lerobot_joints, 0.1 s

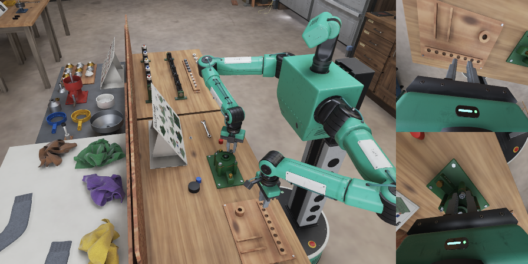R joints 86 22 -103 120 79 -80 -141, 410 -20 102, 0 0 -100, -87 50 0, 20. L joints 112 78 -122 132 -94 79 -123, 403 358 157, -1 0 -100, 5 -100 0, 24. Torso joints 692. Base. Camera 818 1016 1083, -17 -76 -62, -98 22 1
{"right_j1.pos": 86.1, "right_j2.pos": 22.2, "right_j3.pos": -102.6, "right_j4.pos": 120.2, "right_j5.pos": 79.4, "right_j6.pos": -79.8, "right_j7.pos": -140.8, "right_grip.pos": 18, "left_j1.pos": 111.6, "left_j2.pos": 77.7, "left_j3.pos": -122.0, "left_j4.pos": 132.2, "left_j5.pos": -93.8, "left_j6.pos": 79.0, "left_j7.pos": -123.4, "left_grip.pos": 22, "t1.pos": 691.7, "forward.pos": 0.0, "left.pos": 0.0, "turn_left.pos": 0.0}

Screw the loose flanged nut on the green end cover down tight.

{"right_j1.pos": 86.2, "right_j2.pos": 22.1, "right_j3.pos": -102.7, "right_j4.pos": 120.1, "right_j5.pos": 79.6, "right_j6.pos": -79.7, "right_j7.pos": -143.2, "right_grip.pos": 18, "left_j1.pos": 111.6, "left_j2.pos": 77.6, "left_j3.pos": -122.0, "left_j4.pos": 132.2, "left_j5.pos": -93.8, "left_j6.pos": 79.0, "left_j7.pos": -123.4, "left_grip.pos": 22, "t1.pos": 691.7, "forward.pos": 0.0, "left.pos": 0.0, "turn_left.pos": 0.0}
